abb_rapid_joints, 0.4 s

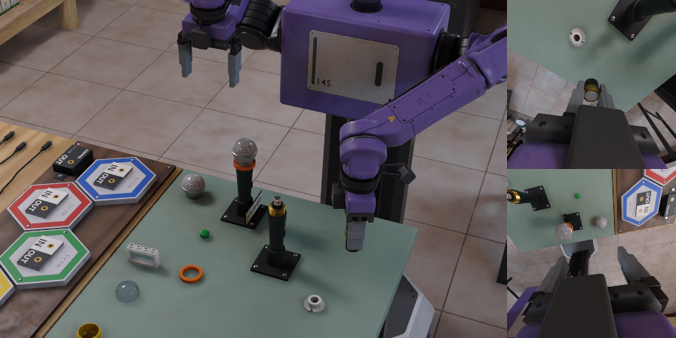R joints 151 61 65 120 -6 -128 102, 357 -229 318, 0 0 -100, 0 -100 0, 94. L joints 133 24 42 99 -30 -75 2, 507 132 129, 0 0 -100, -92 -39 0, 28. Torso joints 663. Camera 1642 399 1118, -75 -31 -59, -39 92 0
T_ROB_R: MoveAbsJ [151.4,60.8,64.7,119.7,-5.5,-127.9,102.1], vmax, fine, tool0;
T_ROB_R: g_MoveTo 94.0;
T_ROB_L: MoveAbsJ [133.2,23.7,42.0,98.6,-30.1,-74.9,2.3], vmax, fine, tool0;
T_ROB_L: g_MoveTo 27.6;
Set_torso [663.3];

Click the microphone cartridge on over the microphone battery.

T_ROB_R: MoveAbsJ [151.4,61.0,64.7,119.9,-5.7,-127.8,102.1], vmax, fine, tool0;
T_ROB_L: MoveAbsJ [135.5,10.8,50.0,87.2,-16.4,-85.3,9.3], vmax, fine, tool0;
T_ROB_L: g_MoveTo 0.0;
